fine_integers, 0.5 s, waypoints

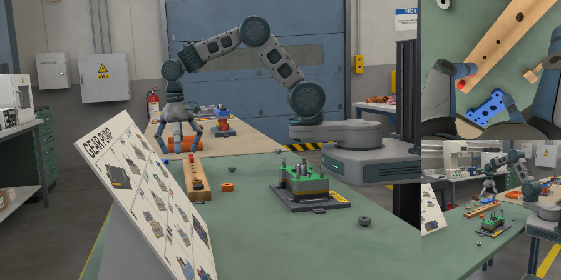R 634 -118 933, -1 0 -100, 100 -6 -1, 74, tips 0 -46 158, 124 0 138, 0 46 158, -124 0 138. Base. Camera 656 1271 1177, -9 -98 -16, -99 10 -6
63383,-11825,93347,-22825,-21462,140,7354,0,-4606,15770,12414,0,13777,0,4648,15759,-12398,0,13818,0,0,0

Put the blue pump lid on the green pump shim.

72160,-22937,90164,-23086,-21366,35,7341,0,-4591,15764,12438,0,13760,0,4618,15756,-12417,0,13780,-1,0,2
